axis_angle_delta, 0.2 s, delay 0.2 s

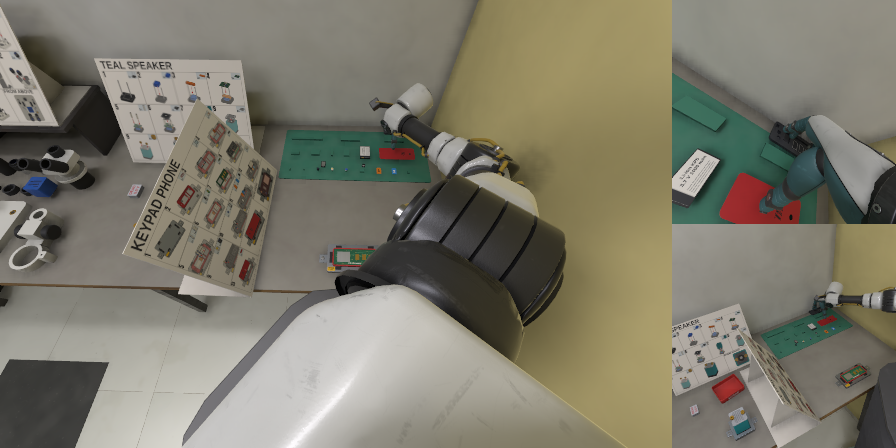R 350 -736 46, 2 1 -100, 58 -81 0, 96, tips 15 -12 123, 24 105 124, 6 103 125, -10 40 66, -21 39 59. Base. Head -50 60. Camera 33 -58 684, 32 -38 -87, -76 -64 0

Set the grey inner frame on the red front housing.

position: 0.0 0.0 0.0; gripper: 7.5; thumb: 0.0 1.7 0.1; index: 0.0 -1.2 0.1; middle: 0.0 -1.0 0.0; ring: 0.0 0.0 0.0; little: 0.0 0.0 0.0
base: 0.0 0.0 0.0
head: 0.0 -0.1
